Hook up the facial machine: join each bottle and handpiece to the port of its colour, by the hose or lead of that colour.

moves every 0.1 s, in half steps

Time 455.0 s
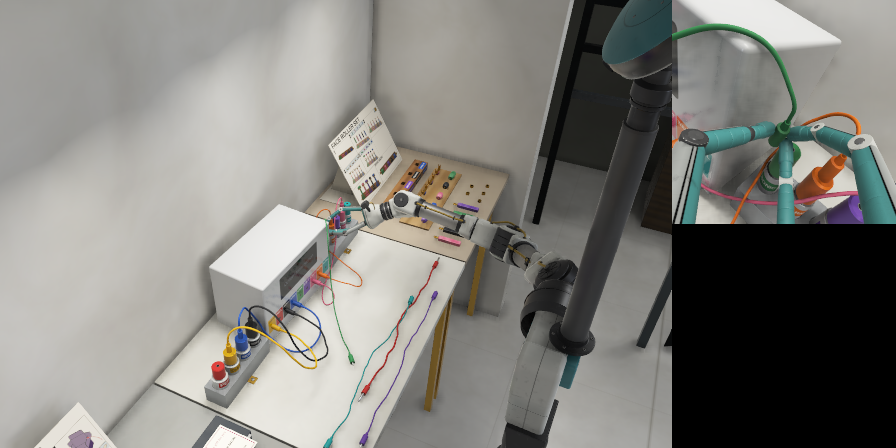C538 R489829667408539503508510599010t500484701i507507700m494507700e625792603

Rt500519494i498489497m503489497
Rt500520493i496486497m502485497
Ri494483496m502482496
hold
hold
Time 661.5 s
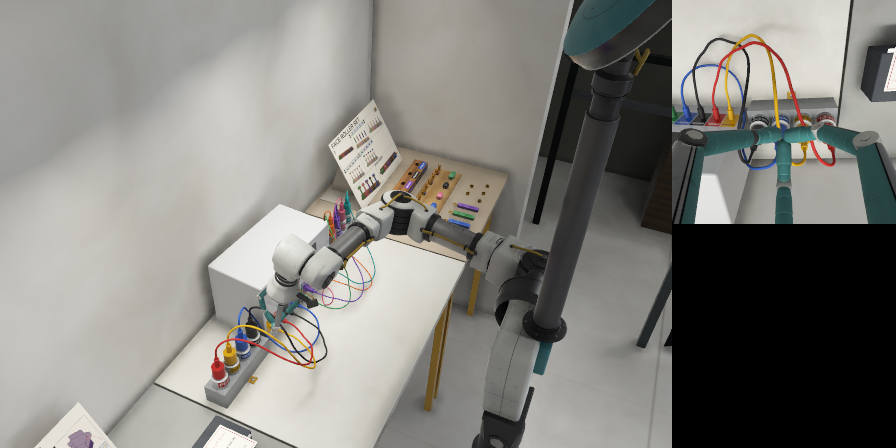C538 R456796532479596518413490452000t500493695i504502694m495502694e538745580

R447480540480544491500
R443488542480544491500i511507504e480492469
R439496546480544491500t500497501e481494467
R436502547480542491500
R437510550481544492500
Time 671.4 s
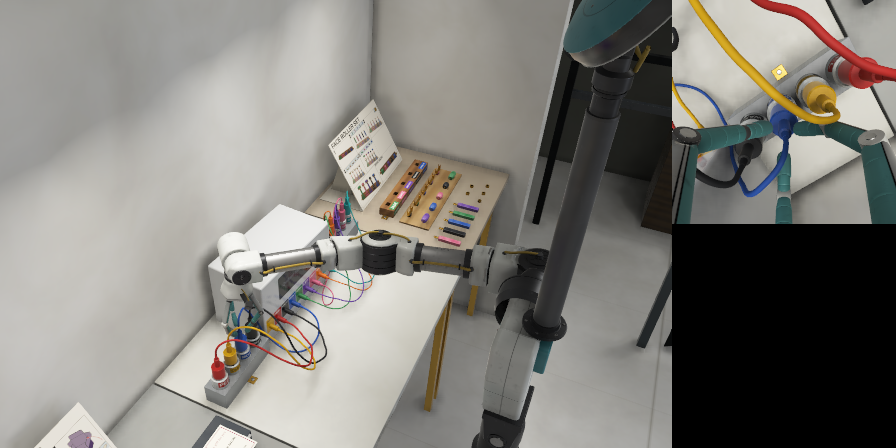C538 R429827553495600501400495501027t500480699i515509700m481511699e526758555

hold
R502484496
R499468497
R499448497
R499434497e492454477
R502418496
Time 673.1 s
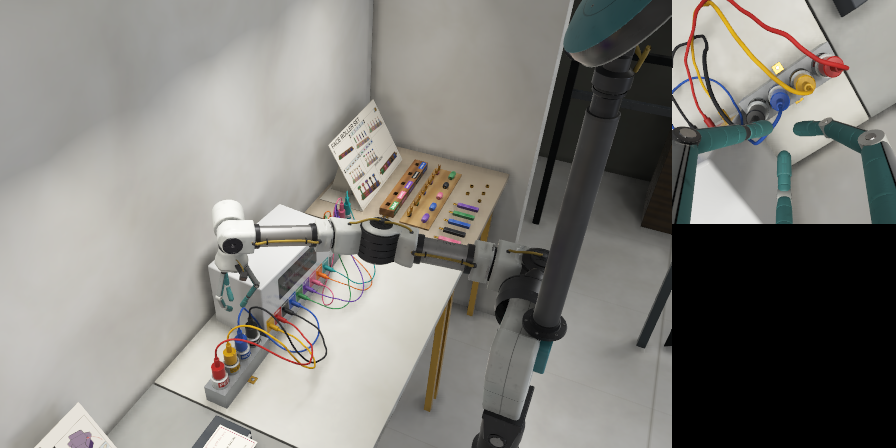C538 R428802554495600501400495501027t500480699i515509700m481511699e524742548

hold
R508500498
hold
hold
R506498494
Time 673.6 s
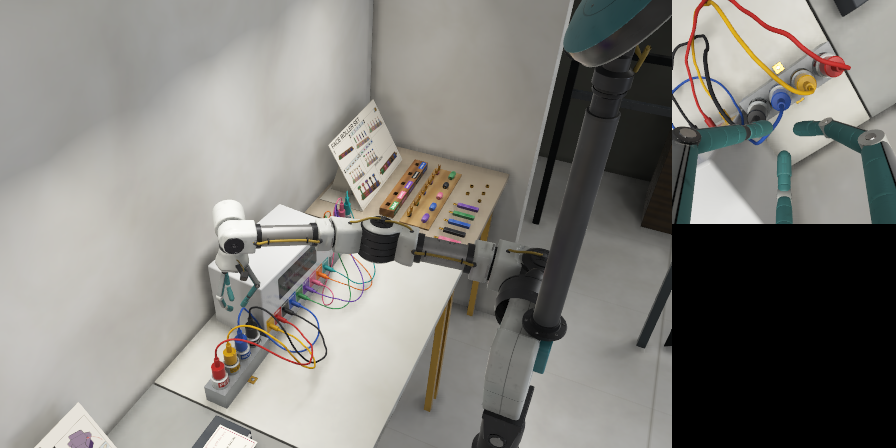C538 R429802554495600501400495501027t500480699i515509700m481511699e525743549

hold
hold
R523482487t500497500i505502500m499500500
R541464479t500492500i510505500m494503500
R560452473t500487500i513508500m490506500
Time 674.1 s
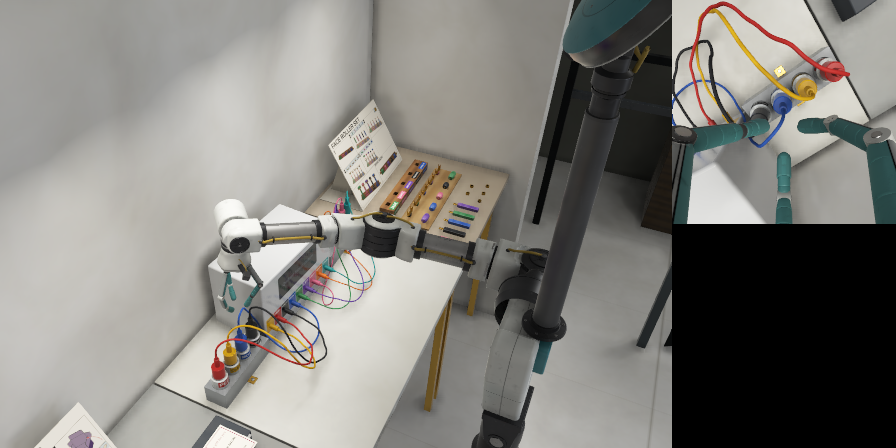C538 R432799552495600502400495501039t500474699i522513700m477513699e526743555

R577452471502496505500t500484500i515509500m486508500e546506613
R587456465502492508500t500486500i512507500m488507500
R602464462502488513500t500492500
R620472458505486516500e574516620
R632480458506484519500
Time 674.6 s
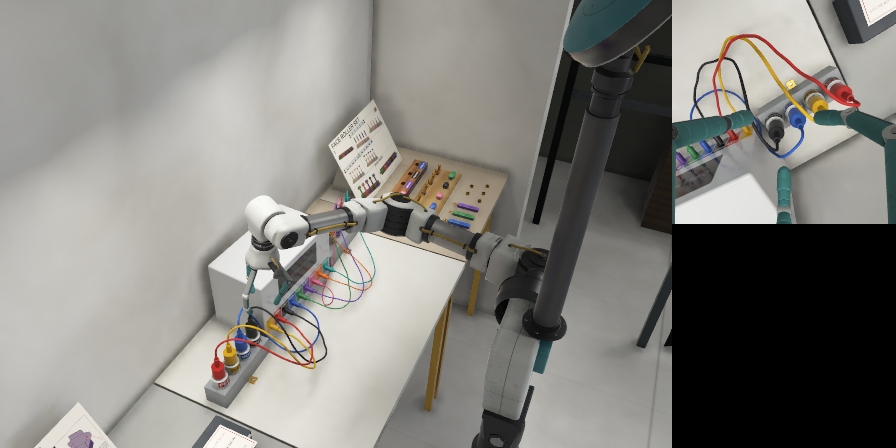C538 R449792546486599504401486495071t500458699i536521700m464521699e538746579

R632488458506484519500
R618494462505484516500
R595496467504486514500
R568496475503490511500
R541498483
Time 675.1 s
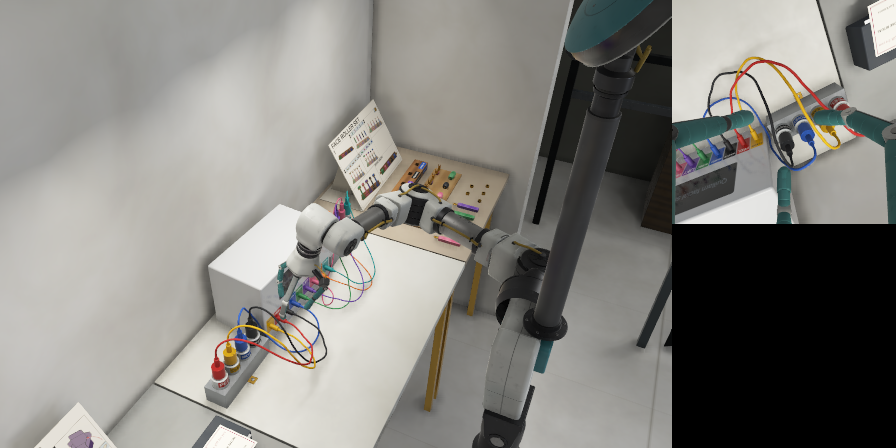C538 R469791540474597505404475485071t500458699i536521700m464521699e551749594

R519498490
hold
hold
hold
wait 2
R497498496
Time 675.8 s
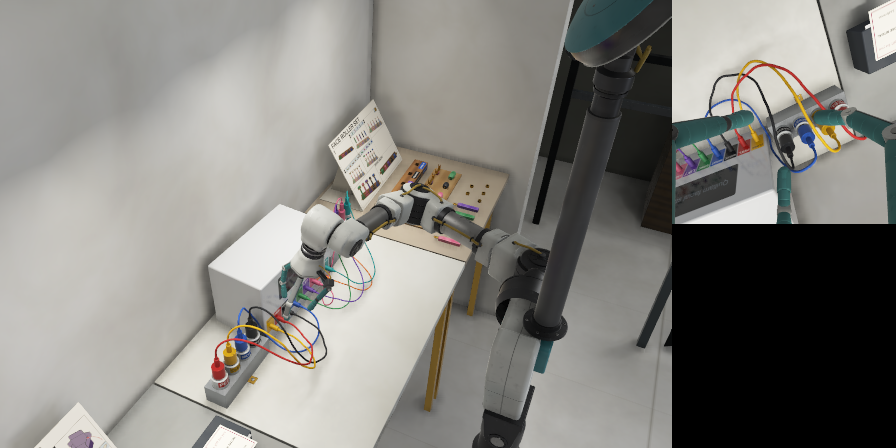C538 R470791540474596505404475485071t500458699i536521700m464521699e552750596

hold
R497498496
hold
hold
hold
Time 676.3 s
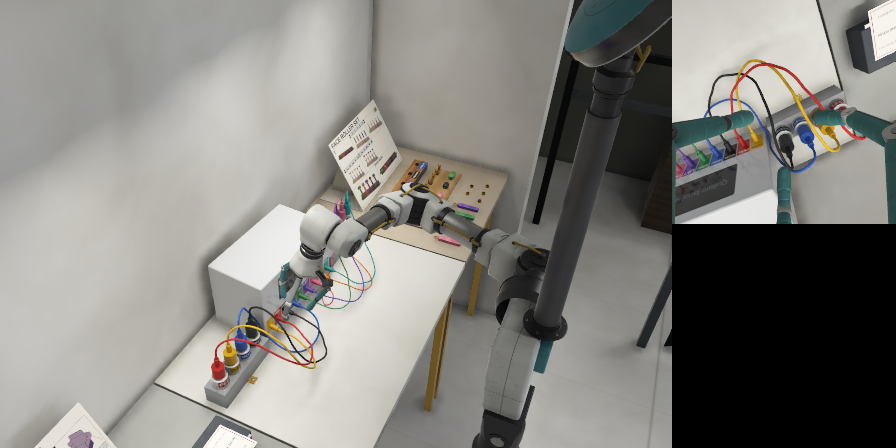C538 R470791540474596505404475485071t500458699i536521700m464521699e552750595

hold
hold
hold
hold
hold
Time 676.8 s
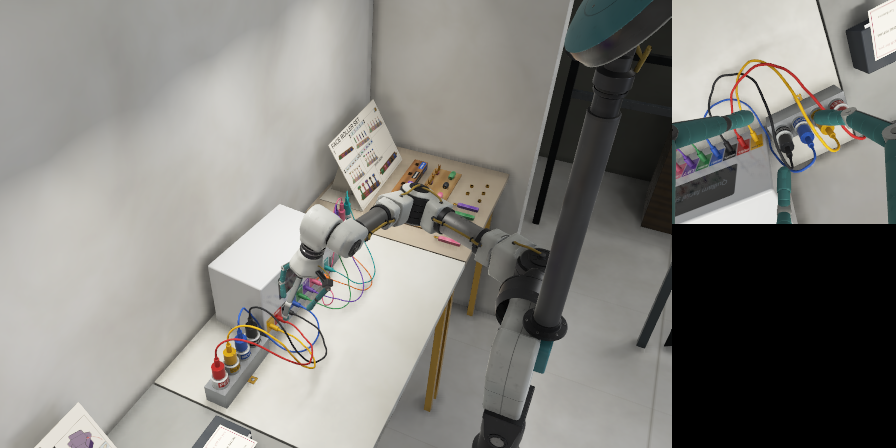C538 R470791540474596505404475485071t500458699i536521700m464521699e552750595

done
